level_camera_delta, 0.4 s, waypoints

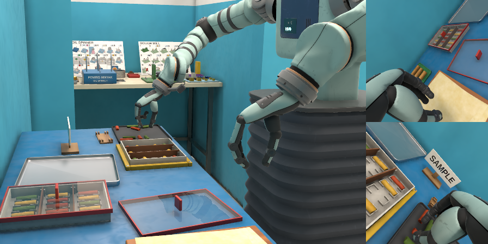R -113 307 1330, 0 100 0, -95 0 -30, 9, tips 12 24 105, 12 54 106, 6 37 62. L 119 202 647, 0 100 0, 100 0 9, 22, tips 13 -22 105, 17 -56 105, 3 -57 105. Base. Camera 1166, 0 22 98, 100 -2 0

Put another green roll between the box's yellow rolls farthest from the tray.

R504535528500497500499t500501499i500499500m500500500 L499501500500500500501t500500500i500500500m500500500 B500500500
